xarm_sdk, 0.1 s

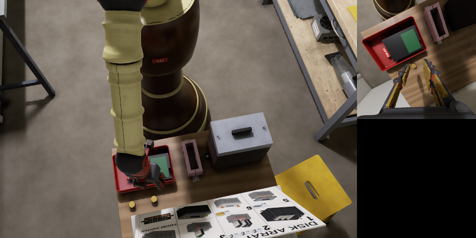R 671 -82 139, -2 14 -99, 35 93 12, 40. Base. Camera 978 -26 1260, -42 5 -90, 15 99 -2
arm.set_servo_cartesian([671.4, -82.3, 138.8, 173.1, -3.9, 159.7])
arm.set_gripper_position(258)
base.move(0.0, 0.0, 0.0)

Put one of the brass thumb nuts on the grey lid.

arm.set_servo_cartesian([688.6, -128.6, 105.7, 176.8, -1.4, 169.8])
base.move(0.1, 0.0, 0.0)
